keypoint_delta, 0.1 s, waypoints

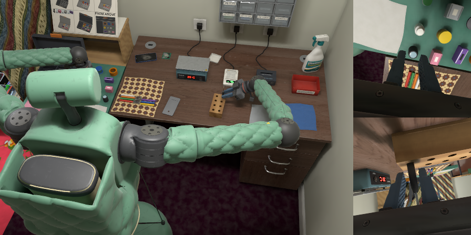R 204 1439 1200, -81 57 15, -18 0 -98, 23. L -558 1339 1233, 0 100 0, 18 0 98, 23. Base. Camera 1673, -4 81 59, 100 5 0

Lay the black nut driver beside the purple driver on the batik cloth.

R499500500 L500500500 B500500500
